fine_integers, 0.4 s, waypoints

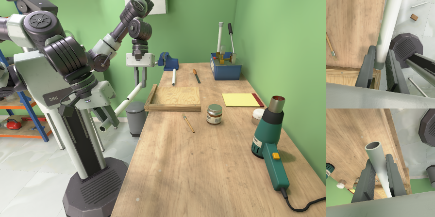R 586 57 188, 11 25 -96, -78 -58 -24, 21. L 429 252 199, 21 -27 -94, -78 -63 0, 21. Camera 1027 -64 495, -70 49 -52, 61 79 -7
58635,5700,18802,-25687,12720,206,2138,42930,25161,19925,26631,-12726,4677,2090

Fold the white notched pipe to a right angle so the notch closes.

57994,5295,18887,-25221,13428,146,59,42907,25148,19930,26604,-12762,4666,0
